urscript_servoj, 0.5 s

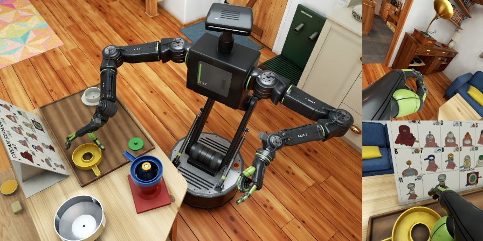R joints 78 59 -90 96 37 -65 123, 604 -357 839, 43 25 -87, 49 -87 -1, 96, tips 15 -33 110, 21 126 110, 4 127 111, -12 127 108, -30 123 87. L joints 81 85 -81 128 30 -42 140, 519 297 1020, 64 -63 -43, -70 -71 0, 0, tips 32 -78 94, 29 -110 121, 6 -40 64, -10 -37 59, -22 -38 54. Torso joints 336. Base. Camera 1061 375 1965, -57 -31 -76, -52 85 3
servoj([1.3584, 1.0329, -1.5782, 1.6787, 0.6412, -1.1279, 2.1510]) # right
rq_move(0) # right
set_thumb([0.015, -0.033, 0.110]) # right
set_index([0.021, 0.126, 0.110]) # right
set_middle([0.004, 0.127, 0.111]) # right
set_ring([-0.012, 0.127, 0.108]) # right
set_little([-0.030, 0.123, 0.087]) # right
servoj([1.4118, 1.4887, -1.4202, 2.2320, 0.5203, -0.7330, 2.4459]) # left
rq_move(255) # left
set_thumb([0.032, -0.078, 0.094]) # left
set_index([0.029, -0.110, 0.121]) # left
set_middle([0.006, -0.040, 0.064]) # left
set_ring([-0.010, -0.037, 0.059]) # left
set_little([-0.022, -0.038, 0.054]) # left
set_torso([0.336])
set_base([0.000, 0.000, 0.0000])

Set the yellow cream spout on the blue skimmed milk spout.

servoj([1.3346, 1.0277, -1.5811, 1.6655, 0.6172, -1.1098, 2.1679]) # right
set_middle([0.004, 0.126, 0.111]) # right
set_little([-0.030, 0.123, 0.086]) # right
set_thumb([0.033, -0.078, 0.094]) # left
set_ring([-0.010, -0.037, 0.058]) # left
set_little([-0.022, -0.037, 0.055]) # left
set_base([0.000, 0.000, -0.0002])
